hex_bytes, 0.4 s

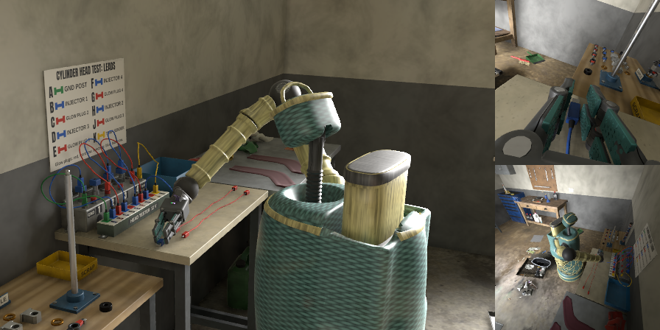R -249 727 1754, -24 34 -91, -97 1 25, 21. Base. Camera 1561, 1 27 96, 100 -2 0

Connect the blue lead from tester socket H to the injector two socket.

8587F27DC80A7F97EFFFC800800800
